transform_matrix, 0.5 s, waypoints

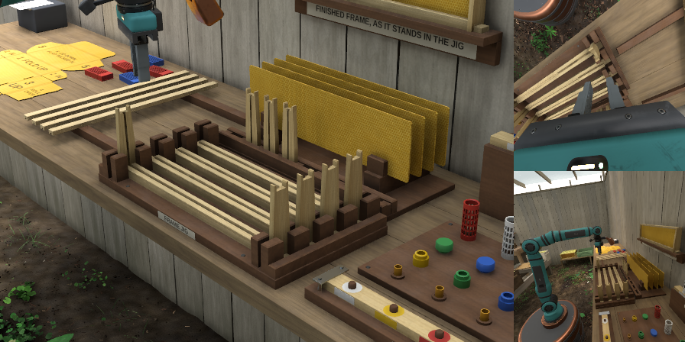R 656 -26 1037, 1 -1 -100, 58 82 0, 26. Base. Camera -499 -1037 1550, 76 50 -43, 54 -84 -2
matrix: -0.816 0.578 0.014 0.656 0.578 0.816 -0.005 -0.026 -0.014 0.004 -1.000 1.037; gripper: 0.026
base: 0.000 0.000 0.000

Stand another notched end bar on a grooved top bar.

matrix: -0.315 0.949 0.006 0.741 0.949 0.315 -0.005 -0.088 -0.007 0.004 -1.000 1.034
